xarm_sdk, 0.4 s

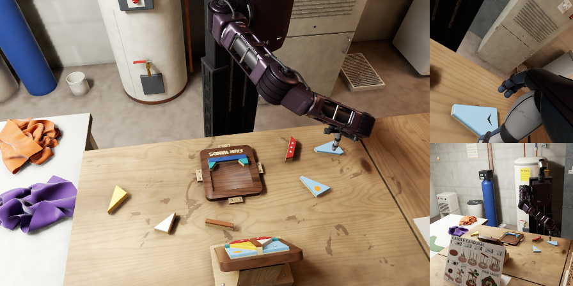R 456 62 66, -1 0 -100, -80 60 1, 66, tips 13 0 105, 20 78 105, 6 78 105, -8 34 55, -18 33 49. Base. Camera 858 -613 874, -55 30 -78, 47 88 0
arm.set_servo_cartesian([456.5, 61.9, 65.7, 179.6, -0.3, -126.9])
arm.set_gripper_position(696)
arm.move_thumb(12.7, -0.3, 104.5)
arm.move_index(20.2, 78.2, 105.4)
arm.move_middle(5.6, 78.5, 105.1)
arm.move_ring(-8.0, 34.0, 55.4)
arm.move_little(-17.9, 33.3, 49.5)
base.move(0.0, 0.0, 0.0)

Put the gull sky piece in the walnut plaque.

arm.set_servo_cartesian([463.9, 79.9, 49.6, 180.0, 0.2, -128.6])
arm.set_gripper_position(700)
arm.move_thumb(12.2, -0.4, 104.1)
arm.move_index(20.1, 78.7, 105.3)
arm.move_middle(5.5, 78.9, 104.8)
arm.move_ring(-8.1, 34.1, 55.0)
arm.move_little(-17.4, 33.3, 48.9)
base.move(-0.1, -0.2, 0.0)
